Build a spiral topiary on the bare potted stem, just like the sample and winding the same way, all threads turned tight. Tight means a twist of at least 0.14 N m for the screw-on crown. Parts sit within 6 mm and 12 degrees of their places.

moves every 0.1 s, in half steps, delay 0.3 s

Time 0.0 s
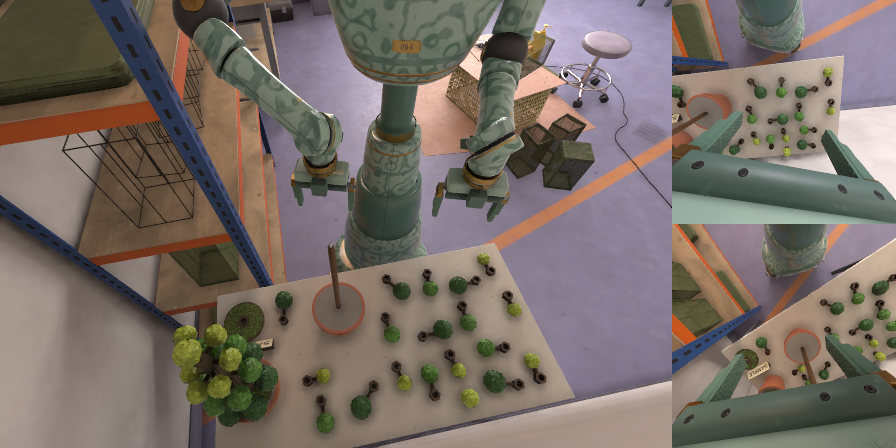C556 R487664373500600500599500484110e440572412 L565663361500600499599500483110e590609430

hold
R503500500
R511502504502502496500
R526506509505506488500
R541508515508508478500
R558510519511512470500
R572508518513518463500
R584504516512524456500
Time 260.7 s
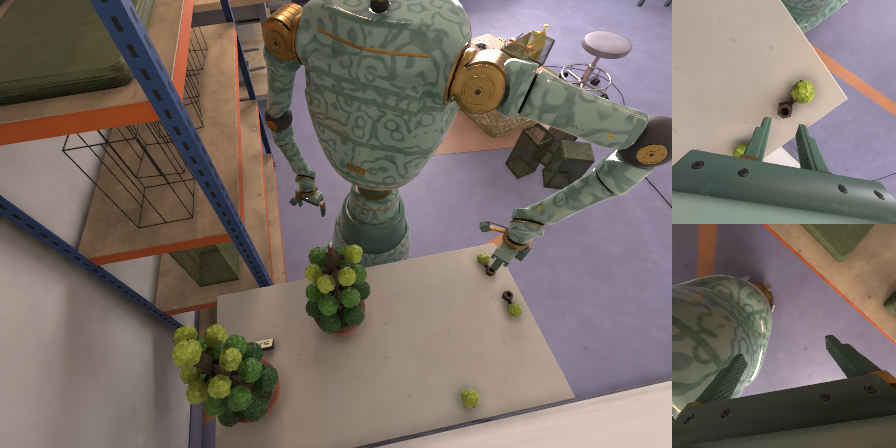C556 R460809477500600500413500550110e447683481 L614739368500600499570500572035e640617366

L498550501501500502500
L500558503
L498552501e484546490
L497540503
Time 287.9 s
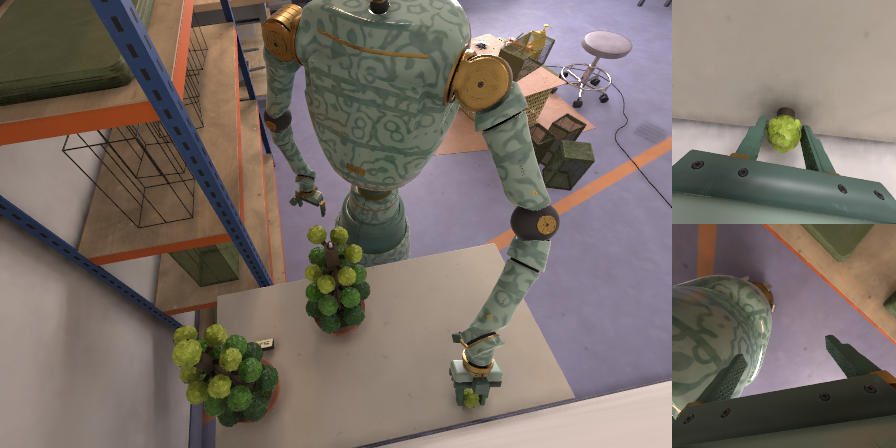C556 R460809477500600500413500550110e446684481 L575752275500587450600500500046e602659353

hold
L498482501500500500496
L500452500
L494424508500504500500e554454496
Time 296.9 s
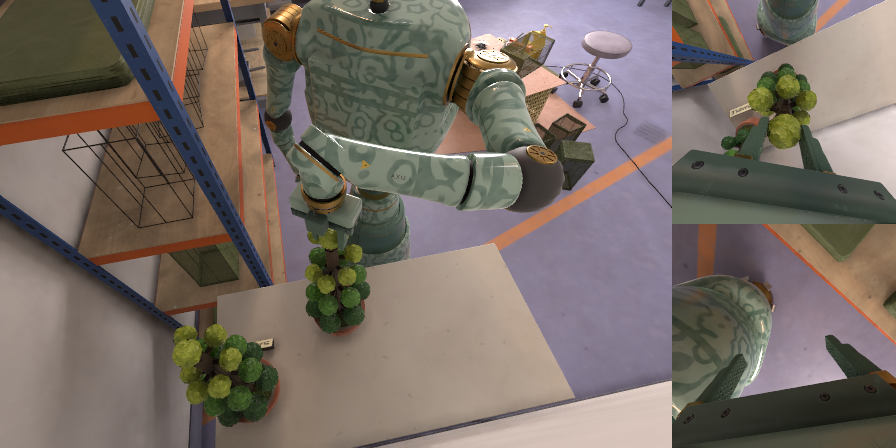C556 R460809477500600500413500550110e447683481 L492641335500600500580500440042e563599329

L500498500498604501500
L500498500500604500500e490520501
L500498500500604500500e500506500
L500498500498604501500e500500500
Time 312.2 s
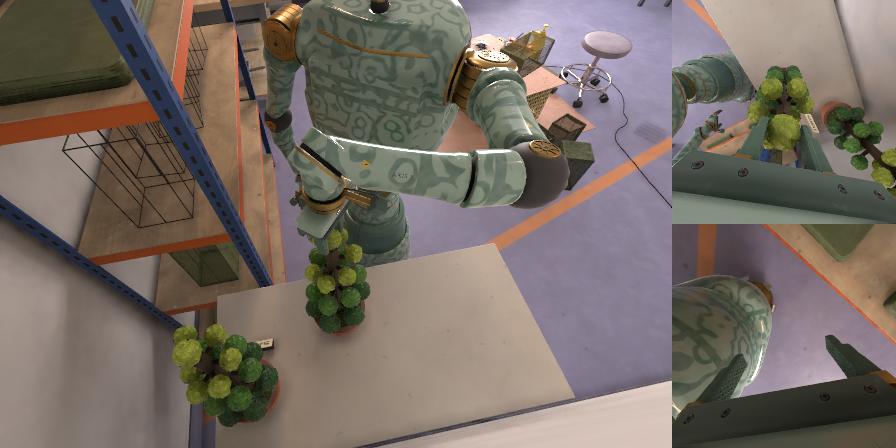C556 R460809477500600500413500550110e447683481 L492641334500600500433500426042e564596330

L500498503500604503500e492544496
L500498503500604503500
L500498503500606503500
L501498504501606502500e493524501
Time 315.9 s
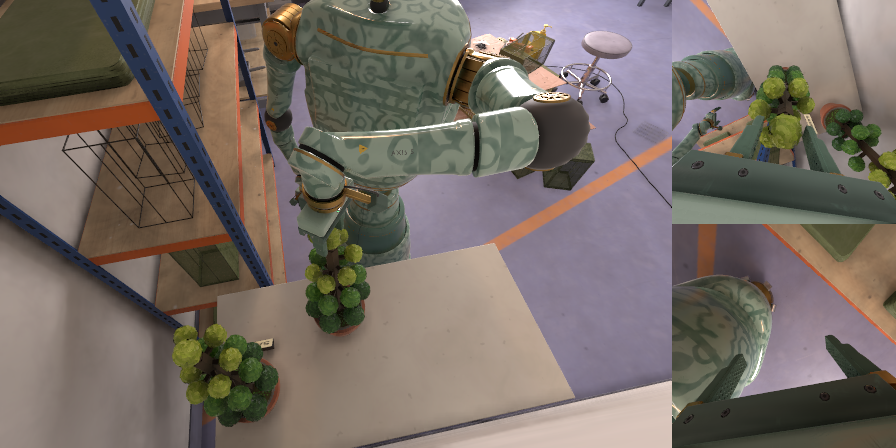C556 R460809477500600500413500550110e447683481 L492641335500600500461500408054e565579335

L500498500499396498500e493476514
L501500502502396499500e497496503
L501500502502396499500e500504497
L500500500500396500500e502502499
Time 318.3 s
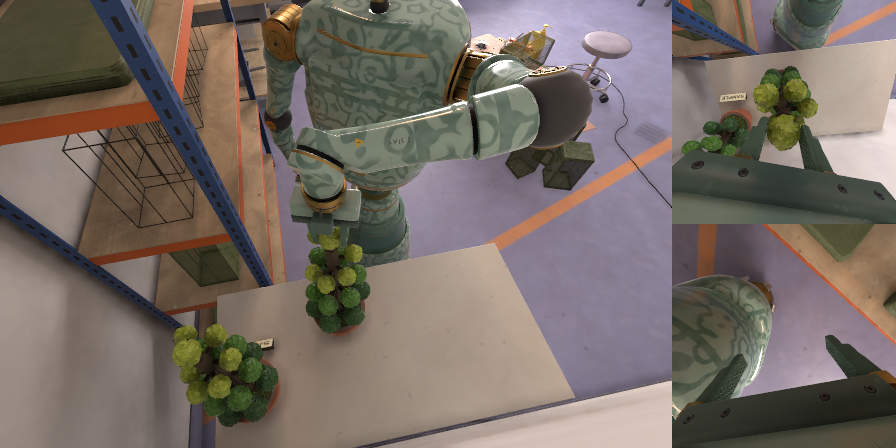C556 R460809477500600500413500550110e447684481 L492641335500600500594500466042e564575337

L497500500500604503500
L498502501500604503500
L497502503501606502500
L497502503501604502500
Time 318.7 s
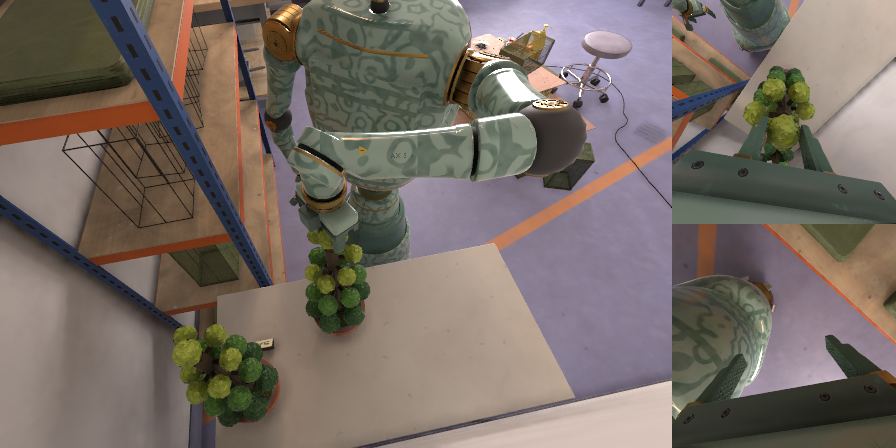C556 R460809477500600500413500550110e447684481 L493641335500600500543500410042e565583333

L497502503501604502500
L497502503501606502500
L497502503500604500500
L498502504498604501500
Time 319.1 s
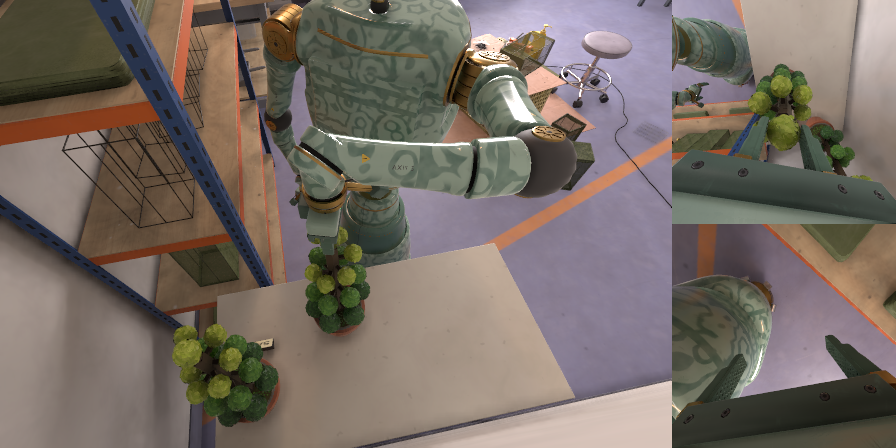C556 R460809477500600500413500550110e447684481 L492641334500600500466500406042e565591331

L498502504500604503500
L500502503501604502500e493546495
L498502504500604500500
L498502504498606501500
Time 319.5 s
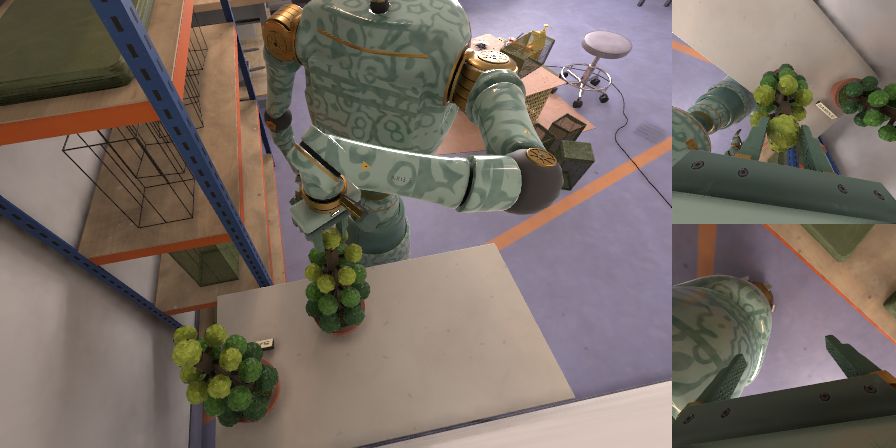C556 R460809477500600500413500550110e447684481 L492641334500600500410500457042e564599329

L500502506500606503500
L501502504501604502500
L501502504501604502500e497516500
L501504504501606502500e504502499
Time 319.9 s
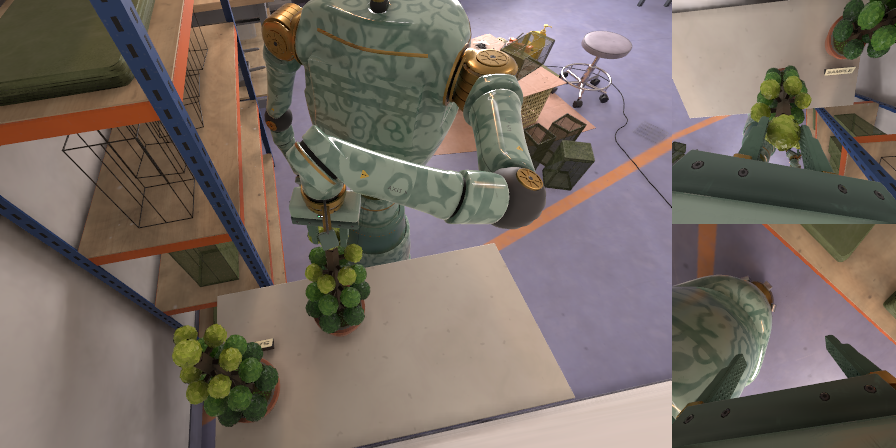C556 R460809477500600500413500550110e447683481 L492641334500600500406500534042e561607329

L501504504501604502500e500502500
L503504503500604500500e500504500
L503504503500604500500e500502500
L503504503500598500500e500506500
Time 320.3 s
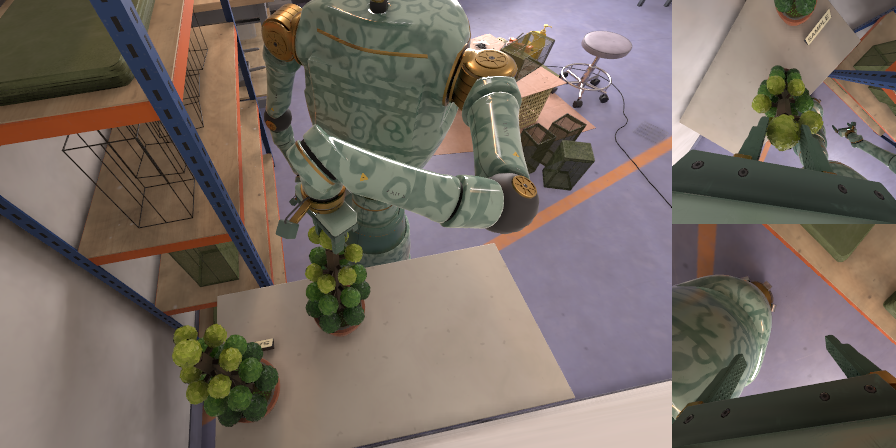C556 R460809477500600500413500550110e447683481 L492641335500600500456500590042e561609329

L503504500500562500500
hold
hold
L504504502500500500500
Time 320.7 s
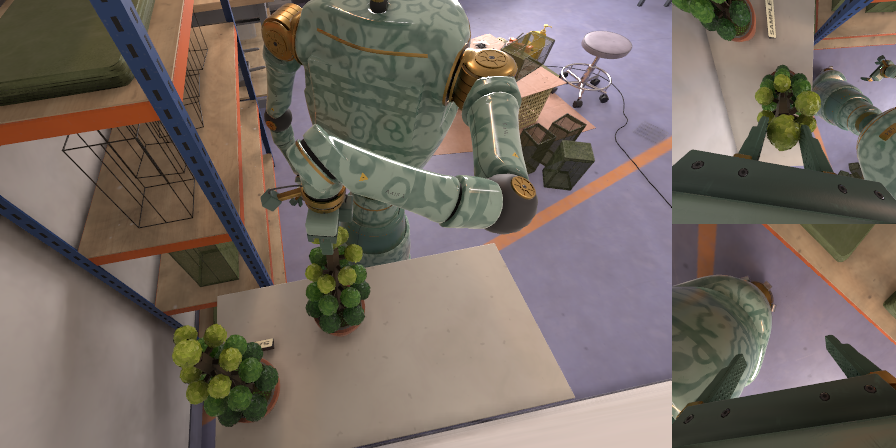C556 R460809477500600500413500550110e447683481 L492641335500600500520500598042e561610329

hold
hold
L503504500502498499512
hold
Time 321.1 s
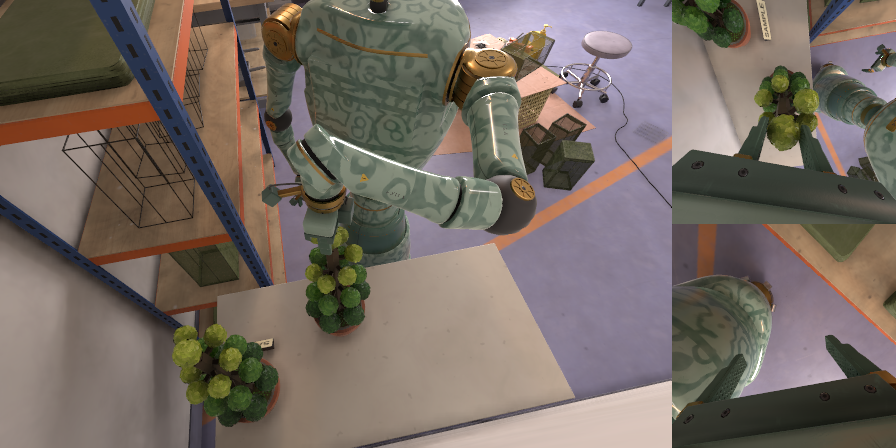C556 R460809477500600500413500550110e447683481 L492641335499600500522500598042e561610329

hold
hold
L500498503500492500500
L500498503500456500500
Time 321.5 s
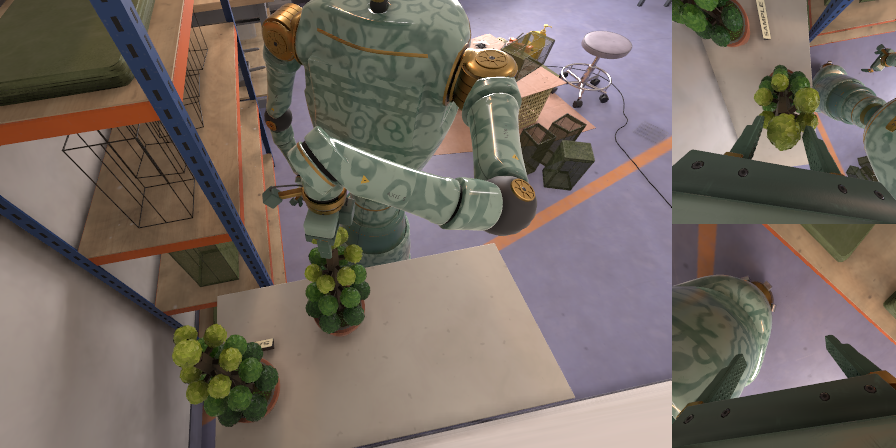C556 R460809477500600500413500550110e447683481 L492642335500600501521499598054e561610329

L501498502500418500500
L502498499500400500500
L500500500502396499500
L500500500502396499500
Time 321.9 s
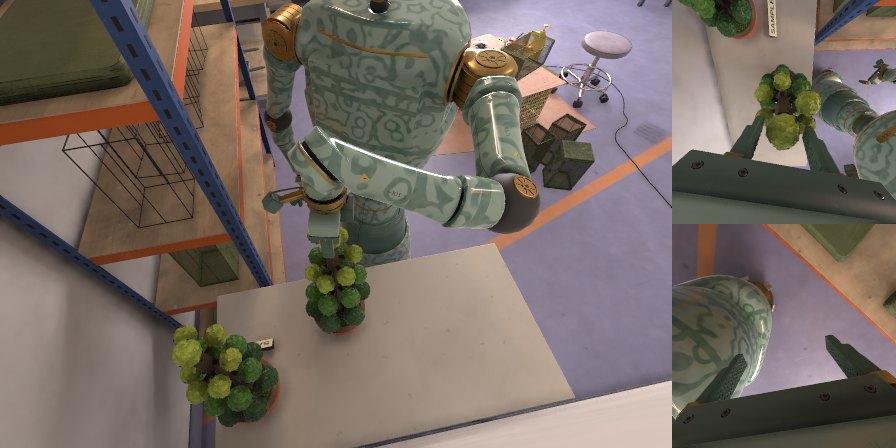C556 R460809477500600500413500550110e447683481 L492642335499600500490500599054e562607329

L501498502500396500500
L501498502500396500500
L501498502502396499500
L500498500502396499500
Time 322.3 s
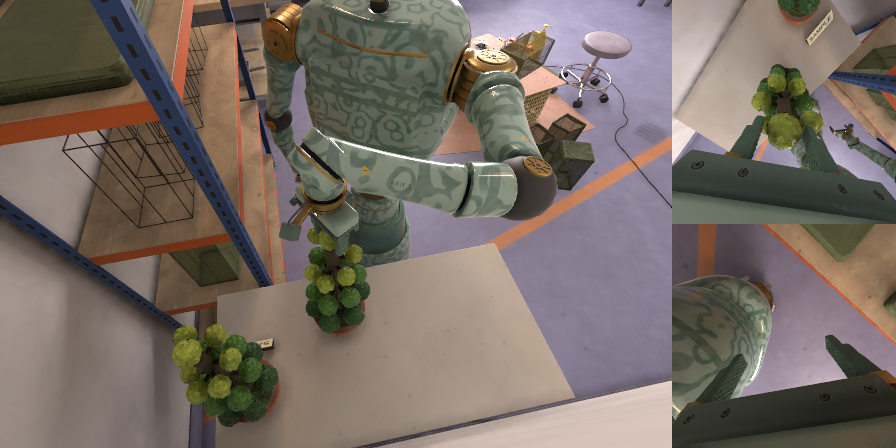C556 R460809477500600500413500550110e447683481 L492642335499600500423499563054e564598329

L500498500502396499500
L501500502502396499500
L501500502500398500500
L498498501499398498500
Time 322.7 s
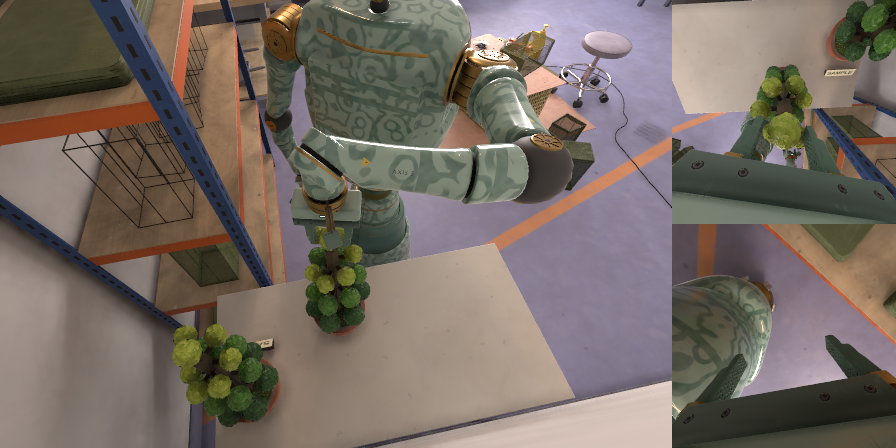C556 R460809477500600500413500550110e447683481 L492642335500600501401500490054e565590331

L498498501502396499500
L500498500502396499500
L501500502502396499500
L501500502500396500500
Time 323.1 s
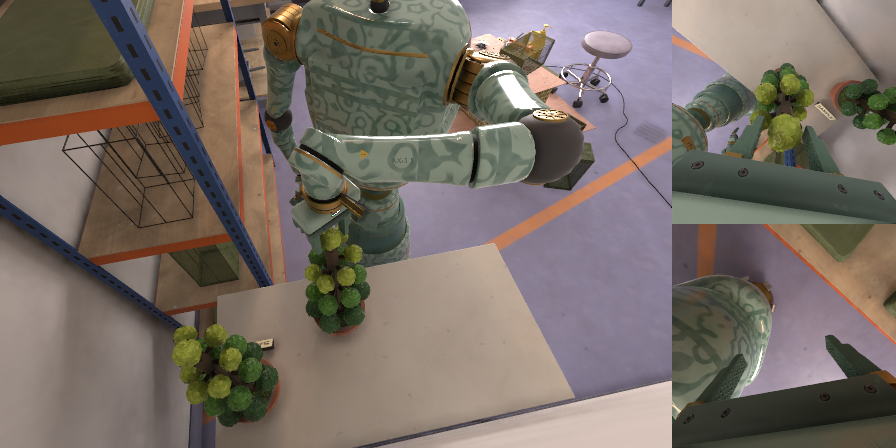C556 R460809477500600500413500550110e447683481 L492642335500600500436500423054e565582333

L500498500500396500500
L501498502502398499500
L500500503502396499500
L500500500500396500500e495486509
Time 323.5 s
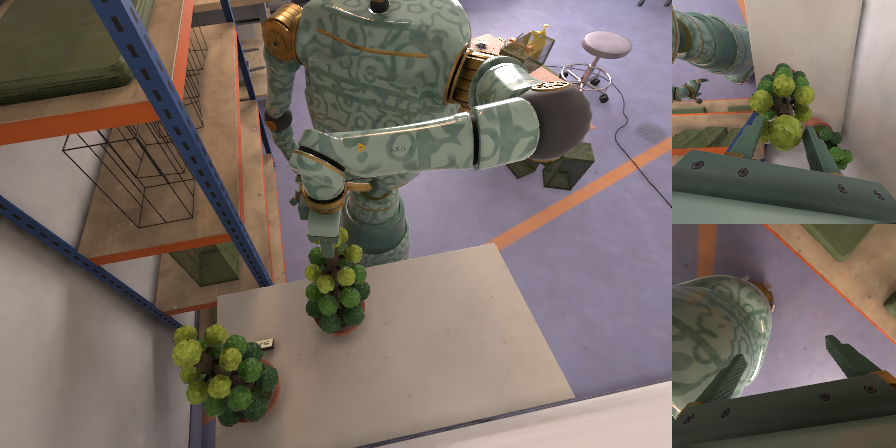C556 R460809477500600500413500550110e447683481 L492642335499600500509500400054e564574337

L500498500500396500500e498498501
L502498499502396499500e498498501
L500498500502396499500e498498501
L501500502500396500500e500504497
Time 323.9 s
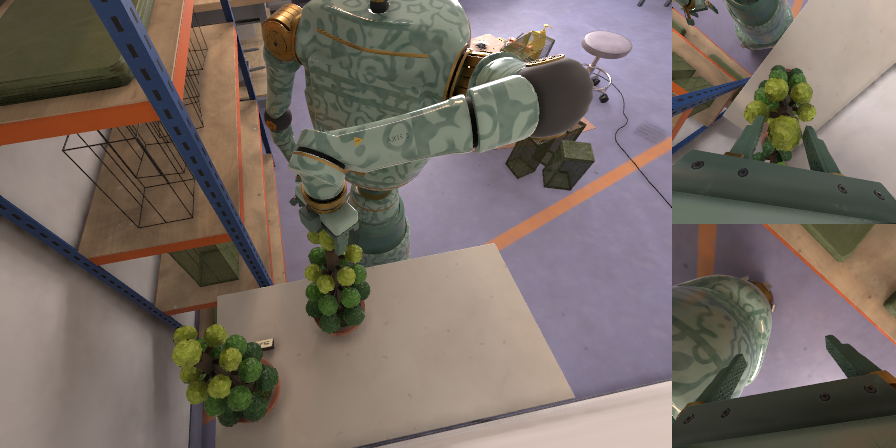C556 R460809477500600500413500550110e447684481 L492642335499600500577501436054e563570339

L501500502500402500500e500500500
L500500500500440500500
L500500500500478500500
hold
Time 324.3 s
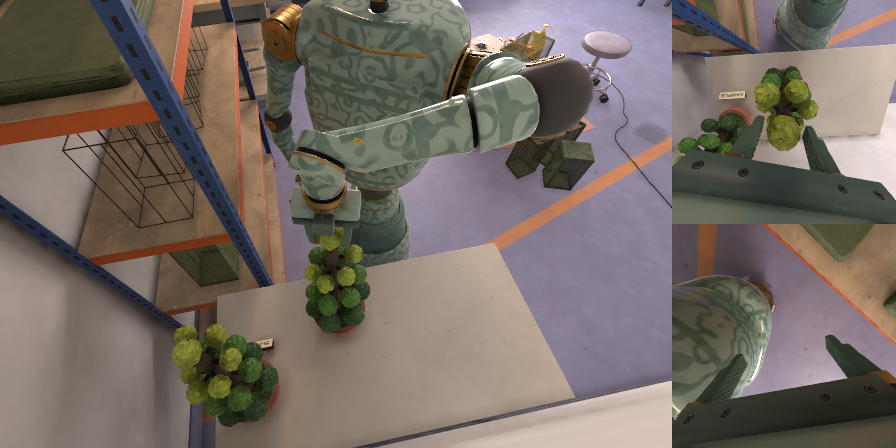C556 R460809477500600500413500550110e447683481 L492642335500600500600500498054e563570339

hold
hold
hold
hold
L501500502
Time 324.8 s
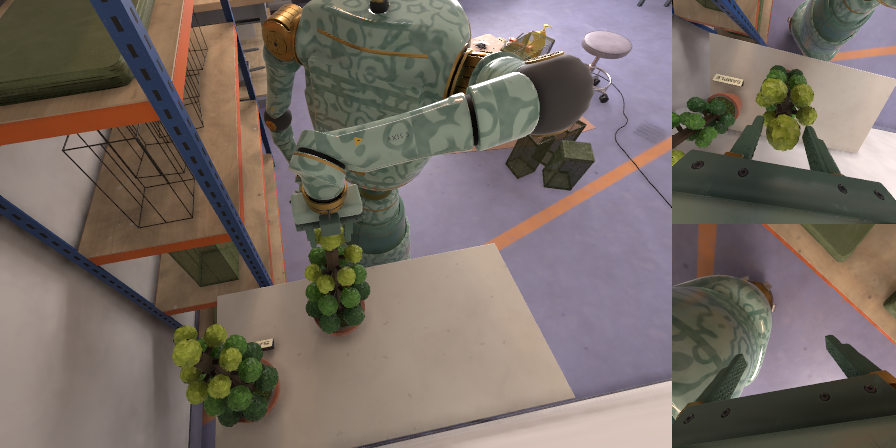C556 R460809477500600500413500550110e447684481 L492642335500600500599500516054e563569340

hold
L501498502
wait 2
L500500500500500500494
hold
L500500500500500500494
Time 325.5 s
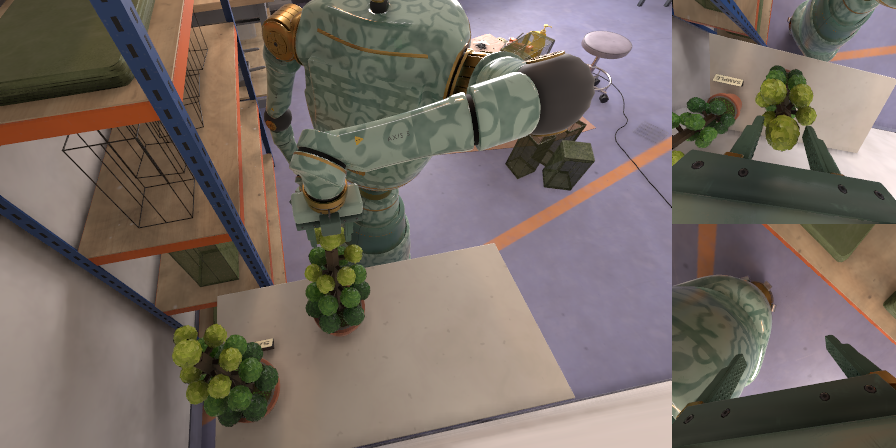C556 R460809477500600500413500550110e447684481 L493642335500600500599500516054e563569340

hold
L501500502500500500494
hold
L501500502500500500494
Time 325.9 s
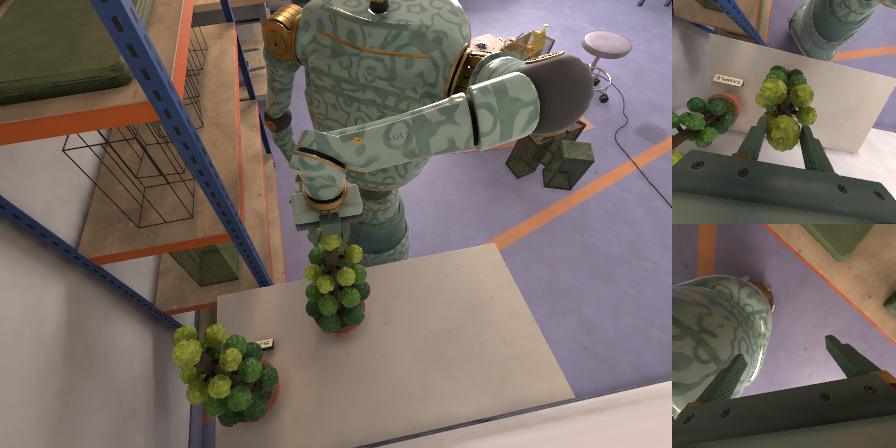C556 R460809477500600500413500550110e447684481 L492642335500600500599500516045e563569340

hold
L501498502500524500500
L501498502500566500500
L501498502500594500500
L500496500500602500500
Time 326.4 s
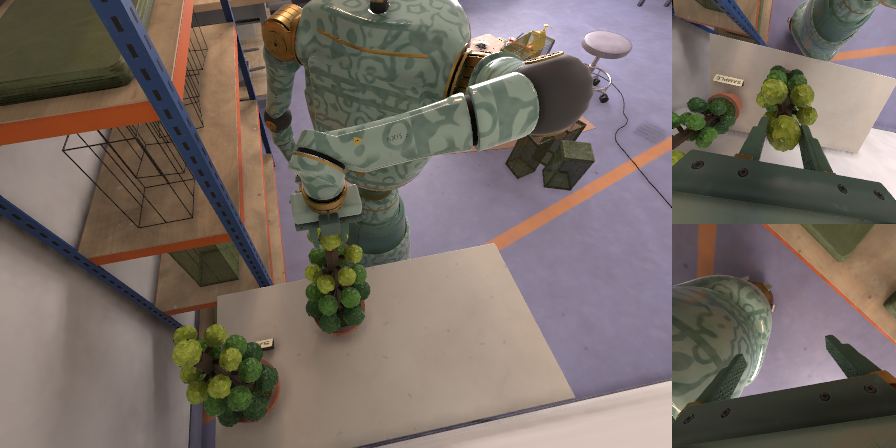C556 R460809477500600500413500550110e447684481 L492642335499600500599500516042e563569340

L498496501500604503500
L497496500500604503500
L497496500500604503500
L496496501500604503500
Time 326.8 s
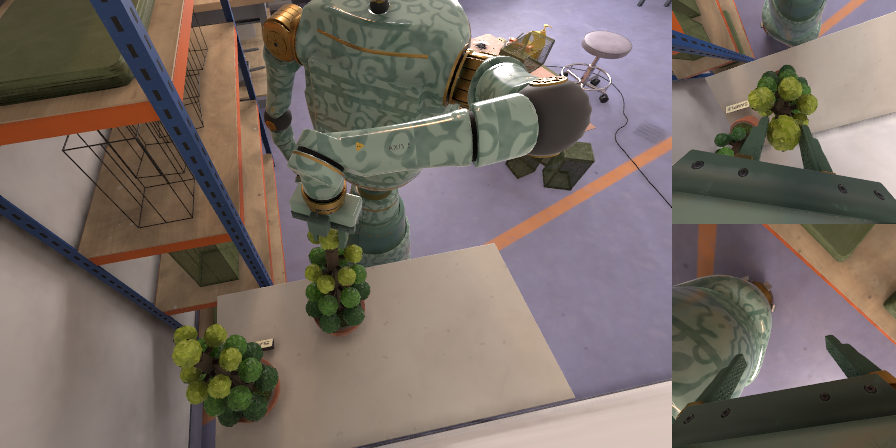C556 R460809477500600500413500550110e447684481 L492642335500600500585500448041e564578335

L497496503498604501500
L498496501498604501500
L498496501500604503500
L497496503501604502500
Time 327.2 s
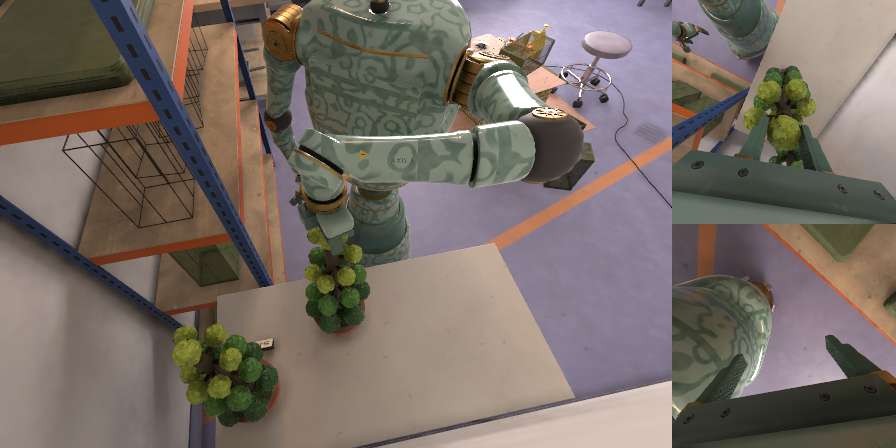C556 R460809477500600500413500550110e447684481 L492642335500600500524500403041e565586332

L497496503500604500500
L497496503498604501500
L498496504500604503500
L498496504500604503500e491544495
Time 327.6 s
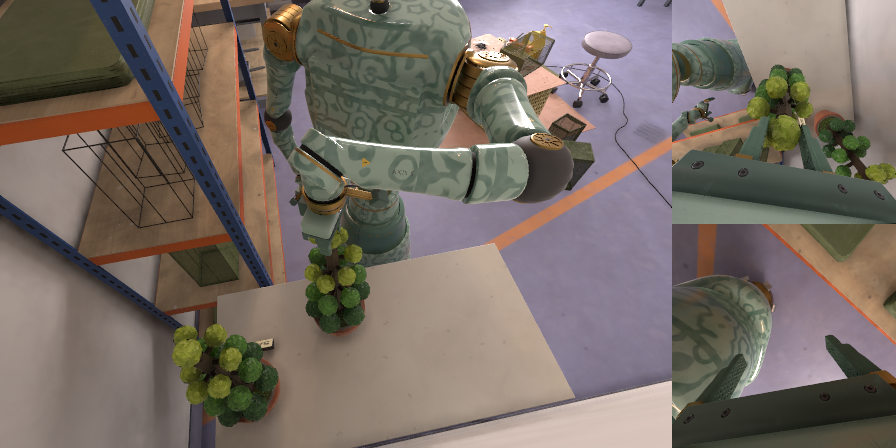C556 R460809477500600500413500550110e447684481 L492642334500600500449500414041e564594330

L498498504501604502500
L498498504501604502500
L500498506500604503500
L500498506498606501500
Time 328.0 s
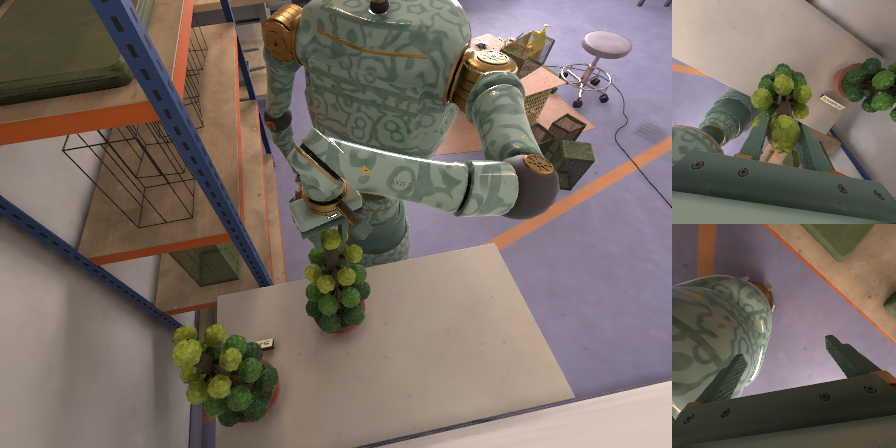C556 R460809477500600500413500550110e447683481 L492642334500600500406500466041e563601329

L500498506498606501500e497518500
L501498504501604502500e497508500
L501498504501604502500e500504500
L500498503501606502500e500500500
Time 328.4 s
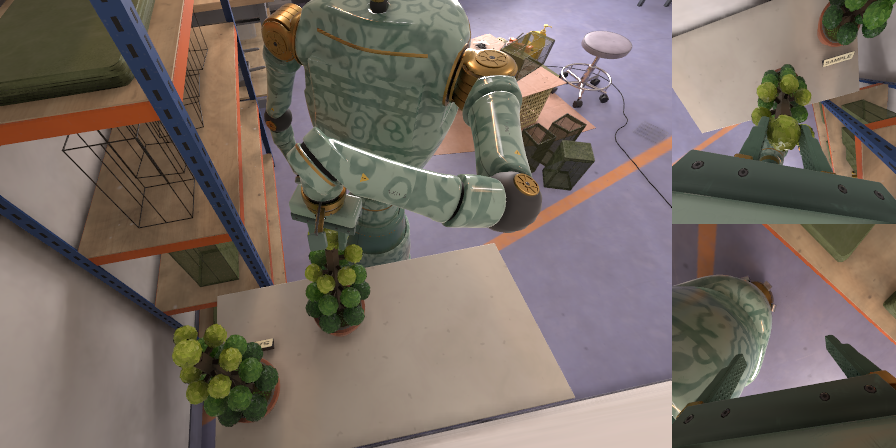C556 R460809477500600500413500550110e447684481 L492642334500600500414500551041e561609329

L503498503501604502500e500498500
L503498503500604500500e500500500
L501498502498582501500
L501498502500542500500
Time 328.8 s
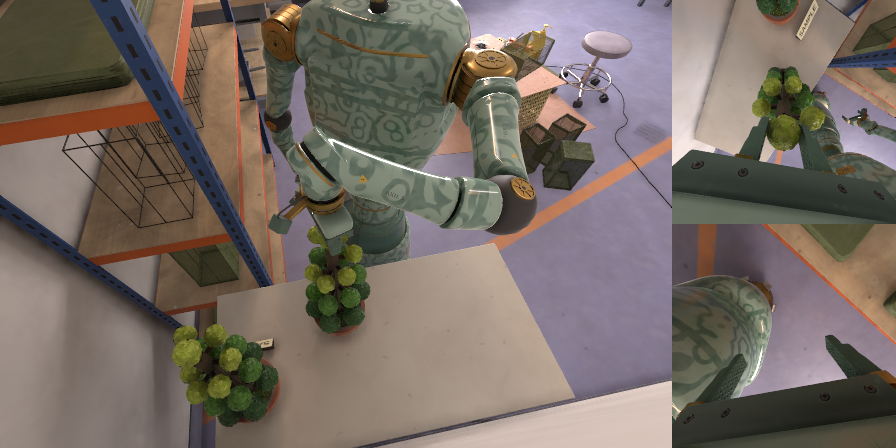C556 R460809477500600500413500550110e447684481 L492642335500600500475500597041e561609329

L501500502500514500500
hold
hold
L500500500500502500520
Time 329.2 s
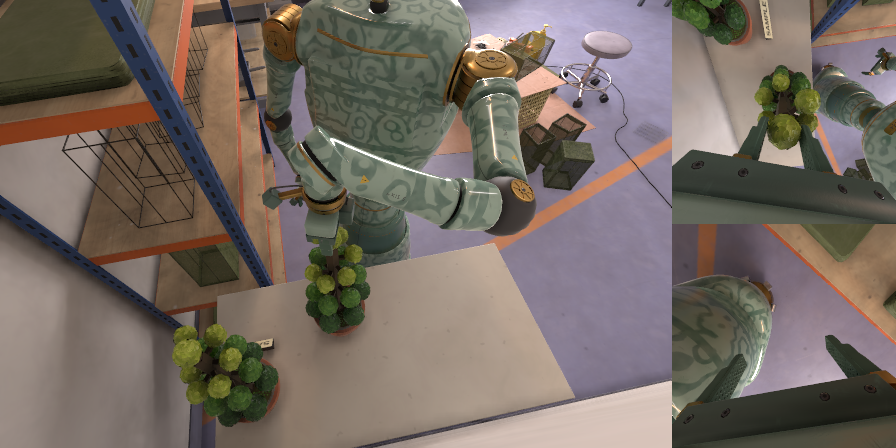C556 R460809477500600500413500550110e447684481 L492642335500600500520500598043e561610329

hold
hold
hold
L500484503
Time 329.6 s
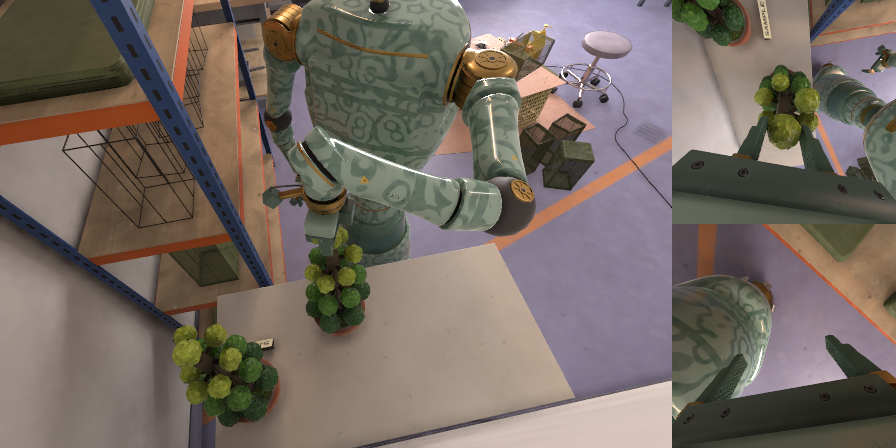C556 R460809477500600500413500550110e447684481 L492642335500600500521500598062e561611329

L500460503e506450500
L492442512e498432504
L480438530e482434510
L470452554e466450513
